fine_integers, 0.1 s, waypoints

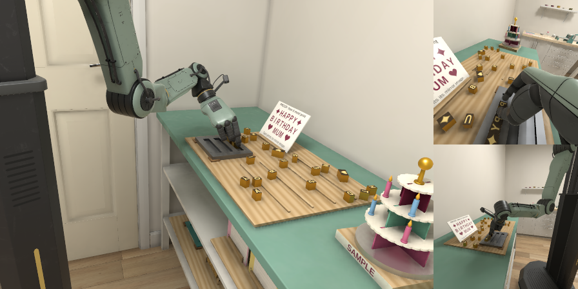R 561 -5 47, 38 -19 -90, -44 -90 1, 10, tips 21 36 148, 21 76 150, 8 54 76, -13 52 67. Base. Camera -246 -674 452, 68 63 -38, 70 -71 6
56073,-521,4727,28909,-6584,6442,957,2058,3593,14801,2112,7550,15041,823,5369,7613,-1338,5164,6747,0,0,0

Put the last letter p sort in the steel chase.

55742,-1057,6718,28911,-6583,6443,1294,2039,3235,14860,2070,7585,15061,820,5374,7609,-1333,5083,6799,40,0,2
